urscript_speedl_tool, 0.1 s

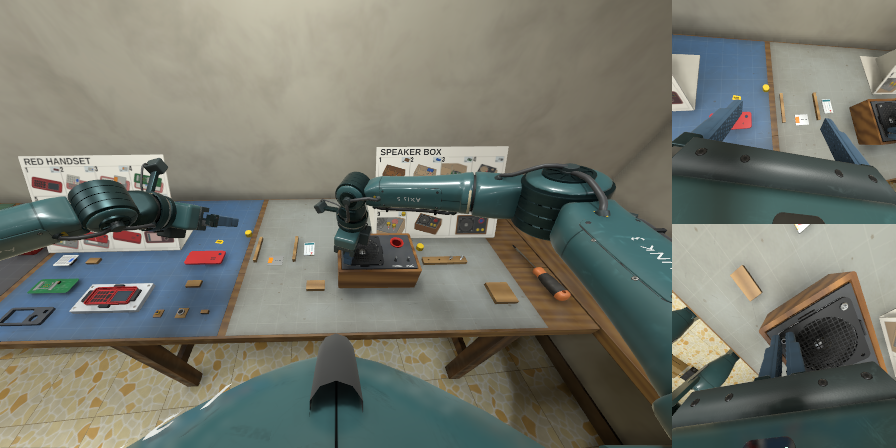R 33 466 369, -1 100 -1, 32 2 95, 7. L -296 353 397, 19 71 67, 97 -3 -25, 110. Base. Head 0 43. Camera 570, 0 68 73, 100 0 0

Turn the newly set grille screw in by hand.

speedl(in_tool([0.002, 0.003, 0.000, 0.01, -0.01, 2.11]), a=5) # right
rq_move(255) # right
speedl(in_tool([0.000, 0.000, 0.000, 0.00, 0.00, 0.00]), a=5) # left
rq_move(0) # left
set_base([0.000, 0.000, 0.00])
set_head([0.00, 0.00])
